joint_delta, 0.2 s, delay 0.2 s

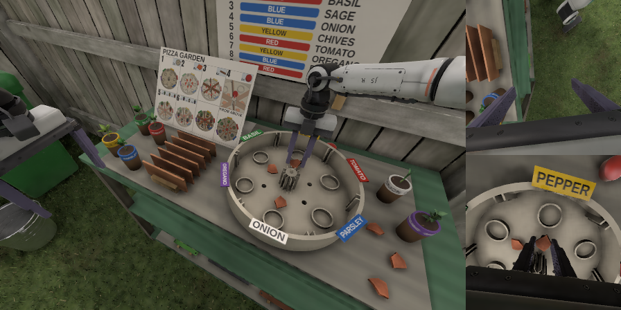R joints 100 32 -120 68 -65 76 56, 542 -246 69, -13 6 -99, -46 -89 1, 35. L joints 125 62 -124 108 -76 83 -76, 428 327 170, 0 0 -100, -90 44 0, 128. Torso joints 373. Base. Head -5 46. Camera 150 -7 523, 69 -6 -72, -9 -100 0

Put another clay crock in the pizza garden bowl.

R493501498505493486504466 B500500500
